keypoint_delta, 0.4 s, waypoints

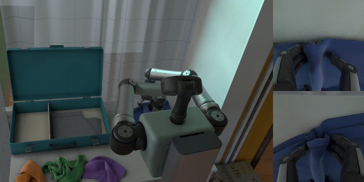R 234 1300 1580, 1 100 0, 94 -1 35, 53, tips 0 -33 144, 23 38 146, 0 38 146, -23 37 146. L 288 1300 1396, 1 100 1, -95 2 -31, 53, tips 0 33 144, 23 -36 146, 0 -37 146, -23 -38 146. Base. Camera 1320, 8 59 80, 99 -13 0

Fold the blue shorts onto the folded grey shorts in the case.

R501505500522499507475500490t500509499i500491500m500491500r500492500 L500505500522498506476500491t500491499i500507500m500508500r500509500
